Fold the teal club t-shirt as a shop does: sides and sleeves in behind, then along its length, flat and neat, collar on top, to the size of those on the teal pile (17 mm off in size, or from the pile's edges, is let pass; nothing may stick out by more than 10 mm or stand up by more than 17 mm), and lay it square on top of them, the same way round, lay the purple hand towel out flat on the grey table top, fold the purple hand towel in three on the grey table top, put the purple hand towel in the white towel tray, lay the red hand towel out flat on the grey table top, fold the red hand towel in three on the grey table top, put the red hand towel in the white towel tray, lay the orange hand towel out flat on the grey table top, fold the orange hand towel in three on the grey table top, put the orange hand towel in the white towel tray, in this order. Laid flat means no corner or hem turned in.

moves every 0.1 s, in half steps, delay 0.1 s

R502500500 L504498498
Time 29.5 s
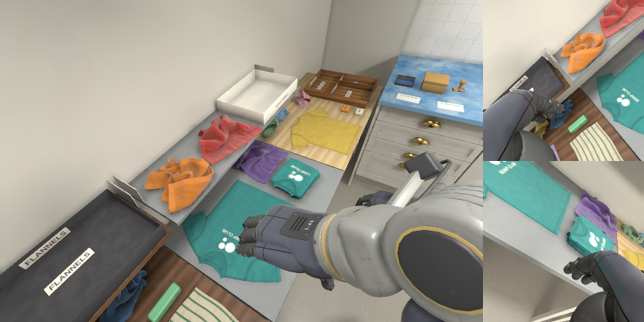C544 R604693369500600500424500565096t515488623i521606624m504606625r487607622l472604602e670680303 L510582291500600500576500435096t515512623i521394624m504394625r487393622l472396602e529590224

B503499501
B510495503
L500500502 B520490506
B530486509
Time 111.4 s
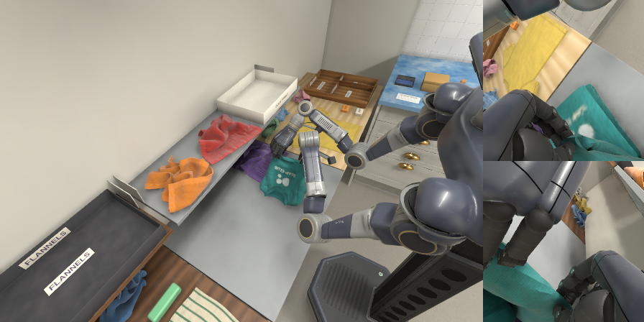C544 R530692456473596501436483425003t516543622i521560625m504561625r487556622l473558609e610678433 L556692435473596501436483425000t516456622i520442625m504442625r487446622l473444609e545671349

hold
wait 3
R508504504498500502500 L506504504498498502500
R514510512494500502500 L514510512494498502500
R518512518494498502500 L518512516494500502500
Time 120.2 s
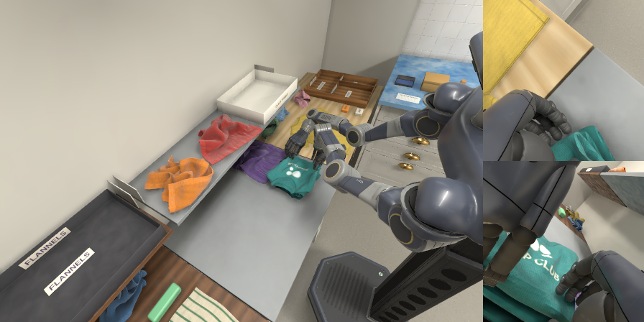C544 R554722484468591473441459431033t515523624i521571625m504571625r487572622l473574609e617668454 L580722463468591474441459431034t515478624i521429625m504429625r487428622l472427610e572652384

R504490498504500496500t500497500i500503500m500502500l500502500 L504490498504500496500t500502500i500498500m500498500r500498500l500498500
R506486500504498496500i500502500 L506486502506500496500
R508482502504500496500t501497500i500502500m500502500r500502500l500502500 L506482502506500496500t500502500i500498500m500498500r500498500l500498500
R506478502506500496500 L504478502504500496500
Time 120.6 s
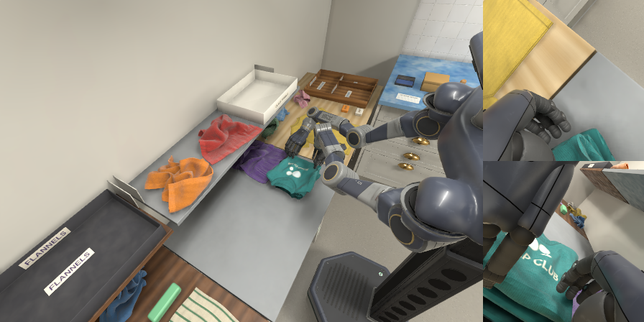C544 R555720485470592476440462429037t514521624i521573625m504573625r487573622l473575609e617669453 L580720463471593477440463429037t515479624i521427625m504427625r487426622l472425610e570653383

R504474500506500496500 L504476500504500496500
R502470498508500494500 L502470498508500494500
R500466496510500492500 L500466494510500492500e468512482
R498462494510500490500 L498462494512500490500
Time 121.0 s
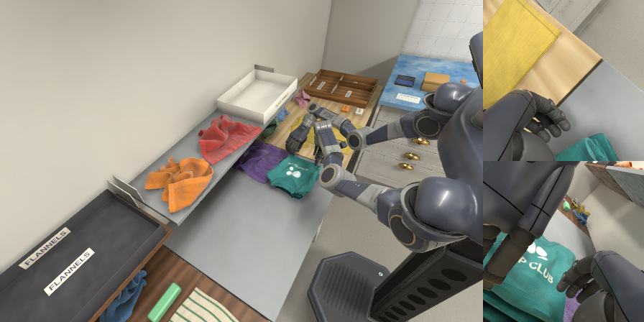C544 R556714486474595481439469428040t515519624i521574625m504575625r487575622l472577609e617671450 L581714464474595481438469428040t515480624i521426625m504426625r487425622l472424610e565655380

R500460494512500490500 L498460494512500490500
R500462496512500490500 L500464494510500490500
R500468496510502490500 L500470496510498490500
R500476498506512492500 L498476496508486494500
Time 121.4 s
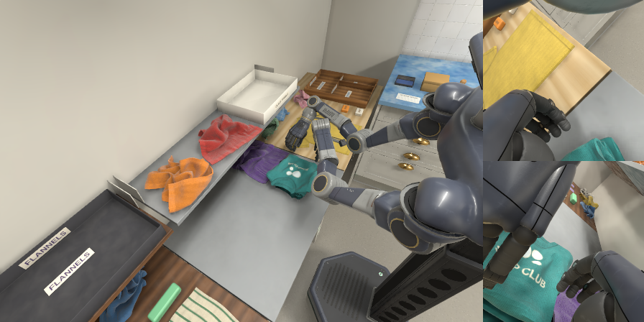C544 R556707486482598490436480425040t515519624i521574625m504575625r487575622l472577609e617672449 L581706464482598489437480425040t515481624i521426625m504426625r487425622l472424610e560658375

R502482496500520496500 L498482494506474498500
R504484496498526496500 L496484492504470498500
R506484498500528496500 L494484488504468498500
R508484498500526496500 L490486486504468500500
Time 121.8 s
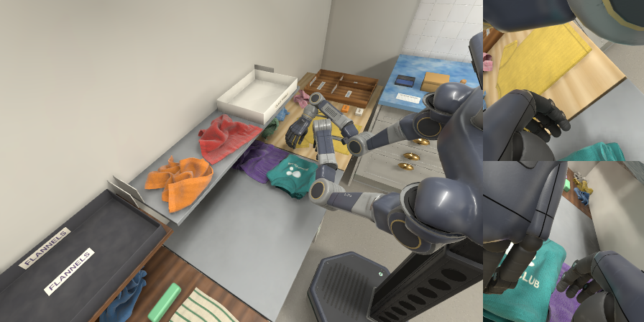C544 R556703486485599493424484437040t515519624i521574625m504575625r487575622l472577609e618676445 L580703463486599491451485414040t515481624i521426625m504426625r487425622l472424610e558662371

R510486498500526498500 L488486484504468500500
R510486500500526498500 L486486480504468500500
R512486500498526496500 L486488478504470500500
R514486498498526496500 L482488476504470500500
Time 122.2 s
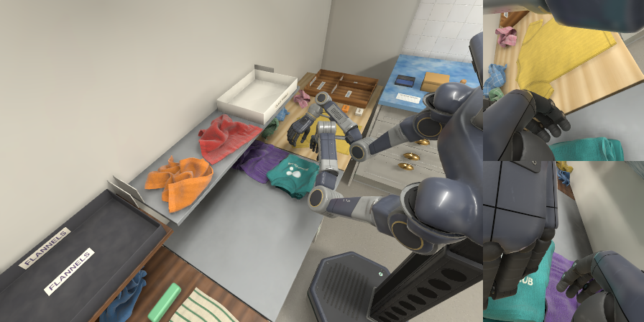C544 R558700486486599496413485453040t515519624i521574625m504575625r487575622l472577609e620679441 L578700460489599491474488404040t515481624i521426625m504426625r487425622l472424610e557666367

R514488500500526496500 L480488472502468498500
R516488500500526496500 L476488470504468498500
R518488500500526496500 L474488468504470500500
R520490500500528496500 L474490466502470500500
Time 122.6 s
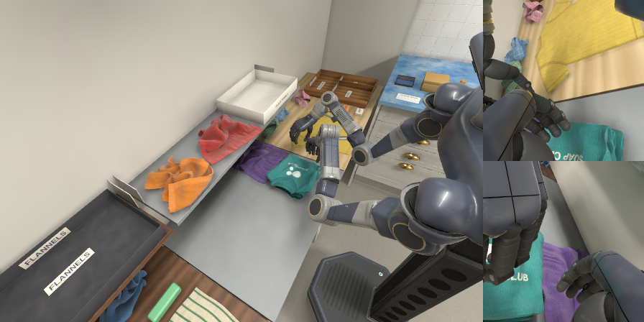C544 R562697487488599498405488472040t515519624i521574625m504575625r487575622l472577609e622682437 L573697454492599492498491400040t515481624i521426625m504426625r487425622l472424610e556671361

R522490502498528496500 L472490464502468500500e494512476
R524490502498526496500 L470490462504468500500
R524490502500526496500 L468492460504470500500
R526492502500526496500 L466492456504470498500
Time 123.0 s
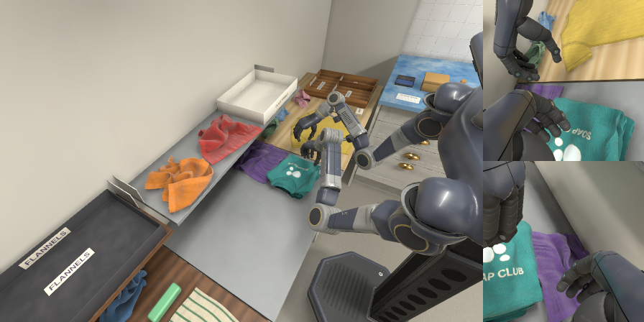C544 R567696488491600499401491492040t515519624i521574625m504575625r487575622l472577609e625684433 L566695447494600493522494403040t515481624i521426625m504426625r487425622l472424610e556675355

R526492502500526496500 L464492454504468498500
R528492504500526496500 L462494452502468500500
R530492504498526496500 L460494450502470500500
R532492504498526496500 L458494448502470500500
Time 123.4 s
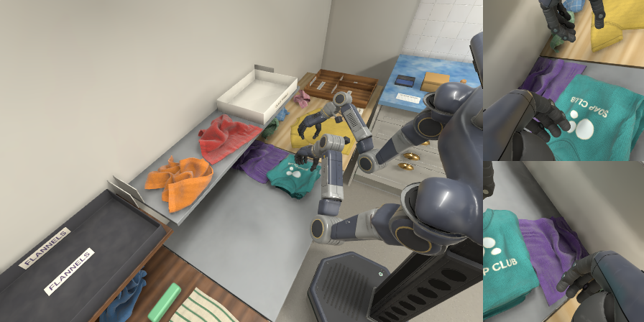C544 R573694489494600500401494513040t515519624i521574625m504575625r487575622l472577609e627686430 L558694437497600494544496410040t515481624i521426625m504426625r487425622l472424610e557679347

R532494504500526496500 L458494446504468500500
R532496504500526496500 L456494444504468500500
R534496504500526496500 L454496442502470500500
R536496506500526496500 L452498440502470498500
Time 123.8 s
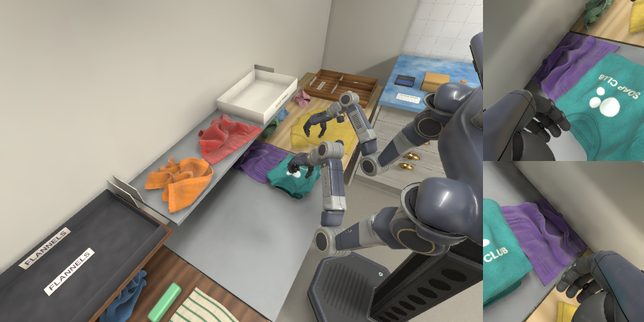C544 R580693491496600500405497533040t515519624i521574625m504575625r487575622l472577609e629687427 L548693425499600497564499424040t515481624i521426625m504426625r487425622l472424610e560683339

R536496506500526496500 L450498440504470498500e508514466
R538496506500526496500 L450498438504468500500e508512466
R536498504498526496500 L452498440502470500500
R522498502500516498500 L472498462500482500500
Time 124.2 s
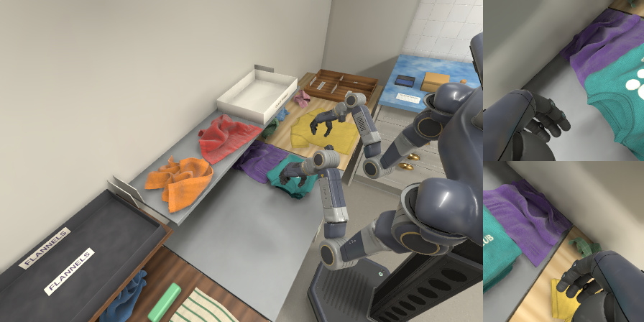C544 R588693493499600500414499551040t515519624i521574625m504575625r487575622l472577609e631689425 L537693412500600500581500441040t515481624i521426625m504426625r487425622l472424610e563687332

L492498486
R502500498500500500500
hold
R500498498
